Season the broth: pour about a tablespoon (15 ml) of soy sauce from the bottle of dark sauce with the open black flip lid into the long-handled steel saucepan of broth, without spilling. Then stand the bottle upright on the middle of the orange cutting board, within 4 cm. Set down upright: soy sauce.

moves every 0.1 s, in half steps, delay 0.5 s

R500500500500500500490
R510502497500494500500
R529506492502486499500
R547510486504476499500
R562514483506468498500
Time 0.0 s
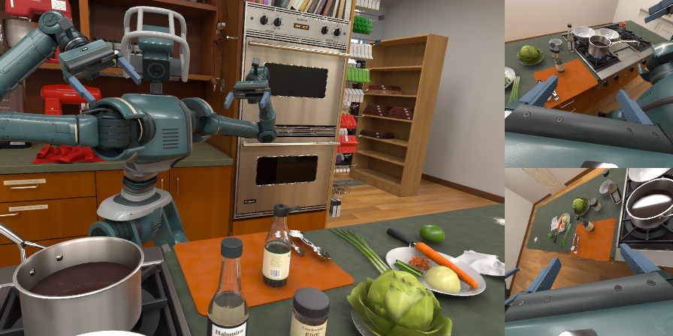C513 R420502441573562472438543434110e335524433 L491509511479548415405509529110e515540605

R569518480505464494500
R572520477504464492500
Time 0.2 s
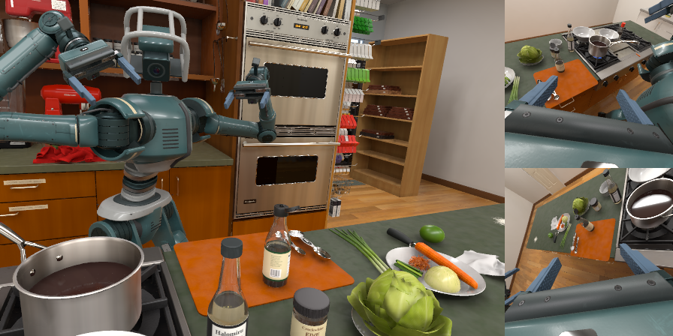C513 R421502441574562473440543433101e336524432 L491509512479548415405509529110e515540605

R574524473503464490500
R578530471503464488500
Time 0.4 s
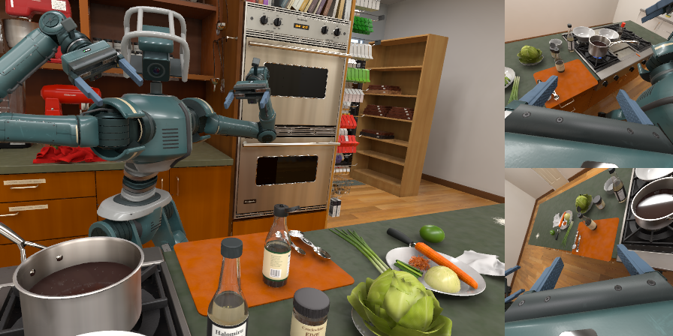C513 R425503439576562480445544429100e339525428 L491509512479548415405509529110e515540605

R579536465503466483500
R579542463502470476500
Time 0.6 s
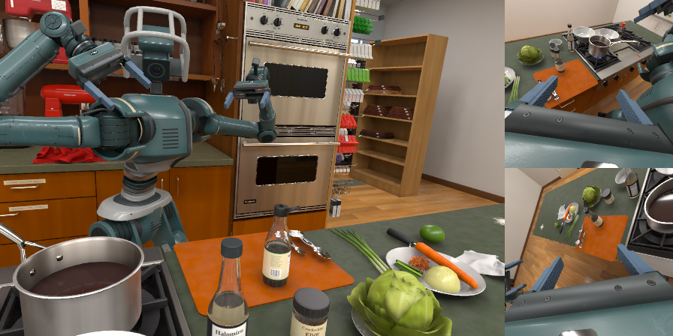C513 R433505437579561492456547423100e343528422 L491509512479548415405509529110e515540605

R577550459502476472500
R574558456499482468500
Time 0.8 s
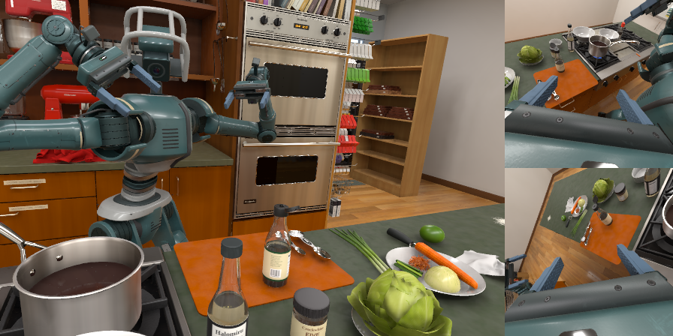C513 R441508434581559504469549419100e346530419 L491509512479549415405510529110e515540605

R569566452498492467500
R564572451496500464500
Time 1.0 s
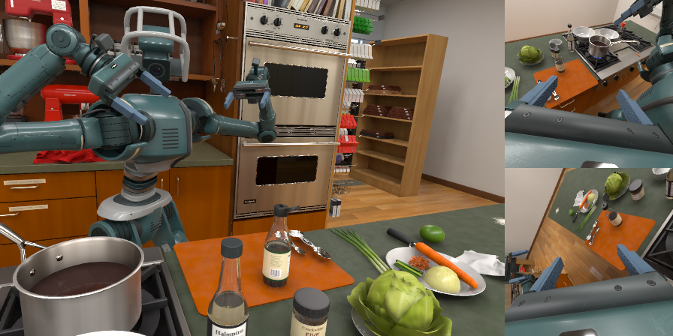C513 R449512431583554516482552416100e347531418 L491509512479549415405509529110e515540605

R553574454496510464500e501530504
R544578458494520467500e497536507
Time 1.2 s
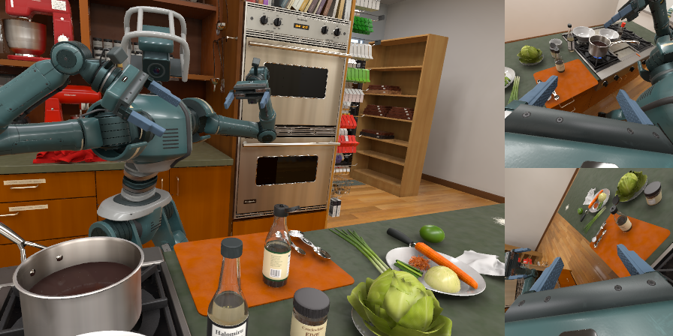C513 R458517427586545524496553416100e348533418 L491509512479549415405510529110e515540605

R539578465492526471500e499532506
R532578469491530477500
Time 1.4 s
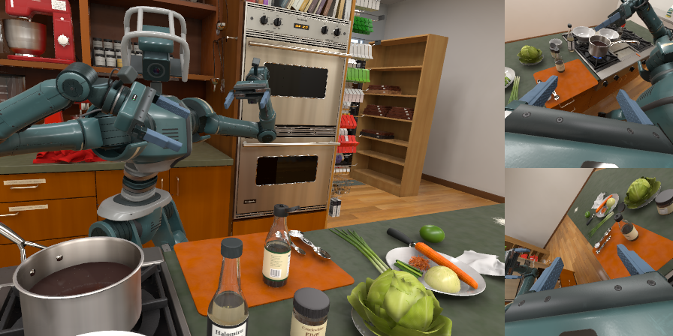C513 R465524422589535528506553415100e348534418 L491509511479549415405509529110e515540605

R530576476488534487500
R527574486486536495500
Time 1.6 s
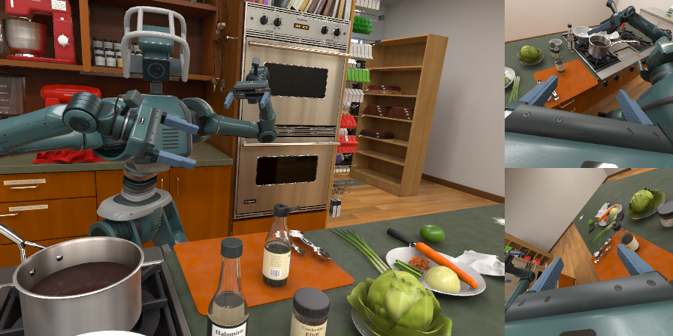C513 R471532417594523525511551414100e348537418 L491509511479549415405509529110e515539605

R526568496487534502500e544428456
R530560503487532509500e562438450 Le500498500
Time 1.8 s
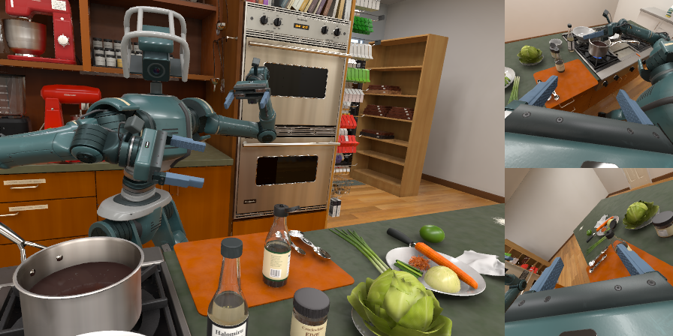C513 R475540414598513516508547412100e348541418 L491509511479549415405509529110e515540605

R530552508487528519500
R529546513487524527500
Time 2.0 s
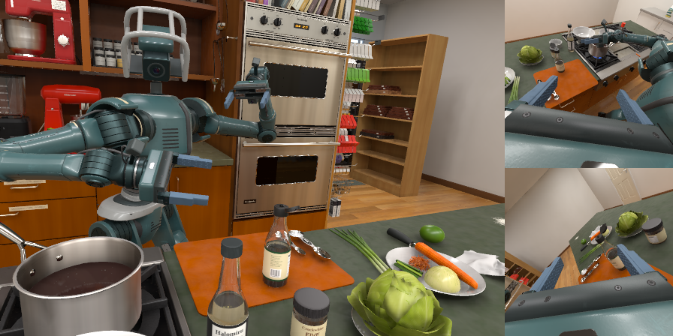C513 R478548411600508504500543410100e349542417 L491509511479549415405509529110e515539605

R530538518488518531500
R530532521490514534500
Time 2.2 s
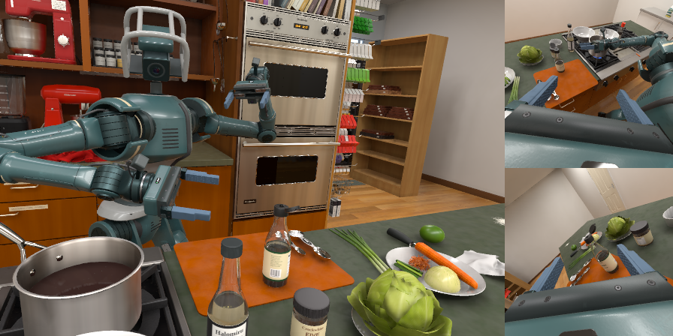C513 R481555411599508491489538408100e354534413 L491509512479549415405510529110e515539605

R531526522490510537500
R530520525490506537500
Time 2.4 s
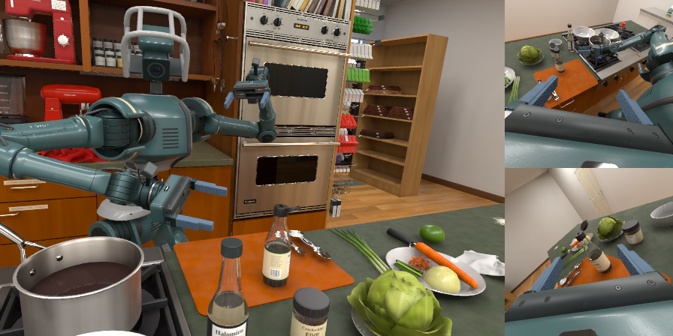C513 R484561412597514480477533408100e361530408 L491509511479549415405509529110e515539605

R528516524493504535500
R522512521496502532500
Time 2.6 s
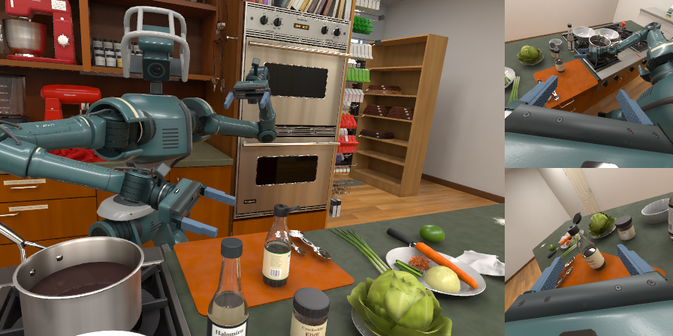C513 R487566413593524473467525409100e369530404 L491509511479549415405509529110e515539605

R518508519497500527500
R515506514497500520500
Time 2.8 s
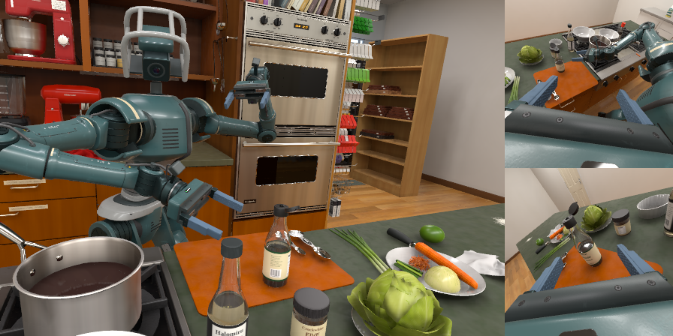C513 R490569416588535468460517410100e377531401 L491509511479549415405509529110e515539605

R509504509498500511500
hold
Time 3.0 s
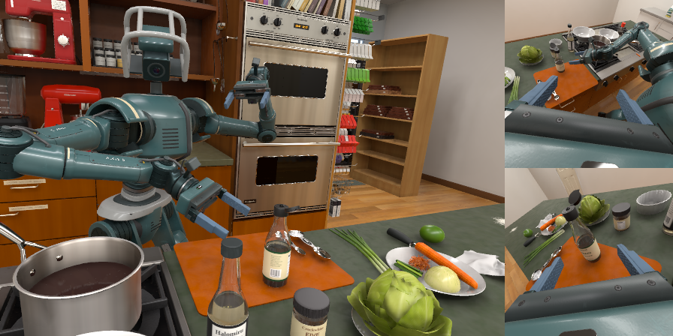C513 R493571418582545465457509410100e385532399 L491509511479549415405509529110e515539605

R500500500501500502500
hold
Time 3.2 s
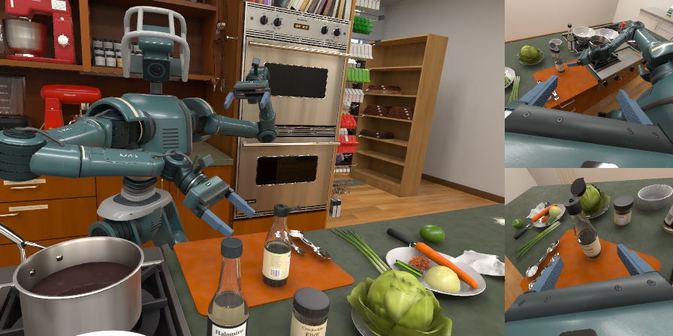C513 R495572420577553465457503410100e392532398 L491509511479549415405509529110e515539605

hold
hold
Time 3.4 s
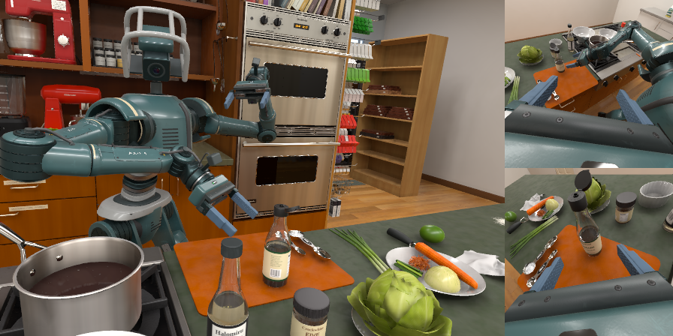C513 R496572421574557464457500410100e395532398 L491509512479549415405509529110e515539605

R514514492498502497495
R530528483496506491500
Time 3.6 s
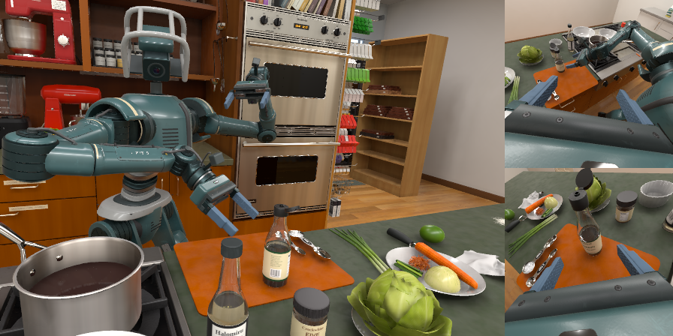C513 R496572421574557464457500410100e395532398 L491509511479549415405510529110e515539605

R544538476493510487500
R552542470491512484500
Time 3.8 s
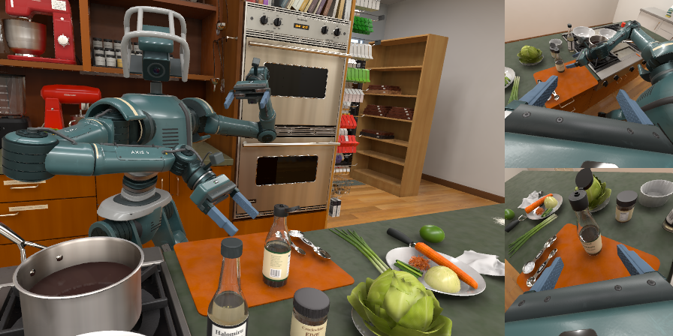C513 R496572421574558465457500410100e396532397 L491509512479548415405509529110e515539605

R559542465489510481500e554528506
R560538464488508479490e553528509
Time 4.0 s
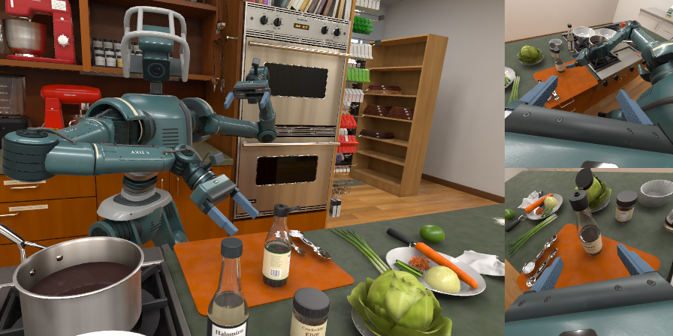C513 R497573421574557464456500410096e396532397 L491509512479548415405510529110e515539605

R555530467489506481500e546524509
R548522470492504486494
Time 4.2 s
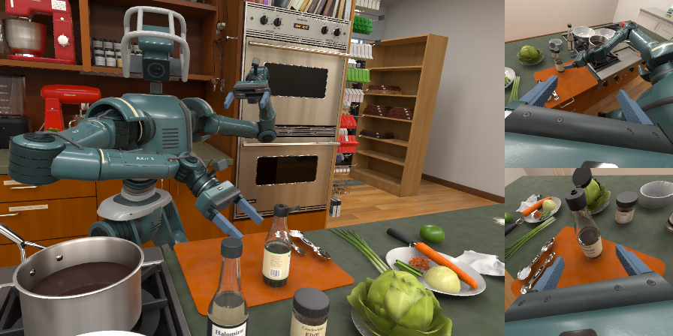C513 R502577418575552460453500412095e401535398 L491509511479549415405509529110e515539605

R535516477497502492500
R525510484
